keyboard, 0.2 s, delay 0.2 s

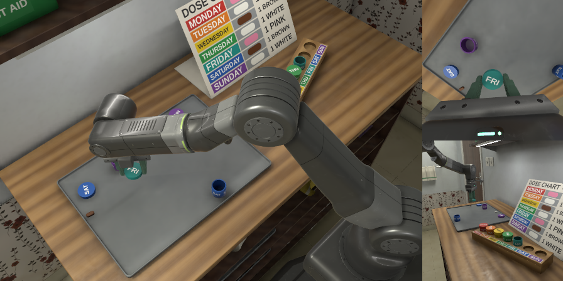R -217 916 567, 0 100 0, 100 0 6, 46. Base. Camera 1856, -1 81 58, 100 2 0

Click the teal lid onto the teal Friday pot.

> d35 r1 w31 e2 x10
